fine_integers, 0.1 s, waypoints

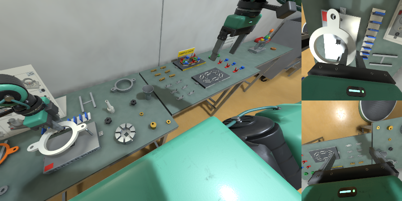R 335 -486 337, 0 0 -100, 0 100 0, 110. L 484 216 124, 0 -1 -100, 100 -2 0, 24. Base. Camera 121 -37 525, 56 -31 -77, -48 -88 0
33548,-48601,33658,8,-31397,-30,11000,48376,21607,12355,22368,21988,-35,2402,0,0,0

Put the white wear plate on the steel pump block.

33597,-48683,33623,9,-31407,-22,11000,48376,21607,11755,22378,21996,-57,0,5,-19,-3
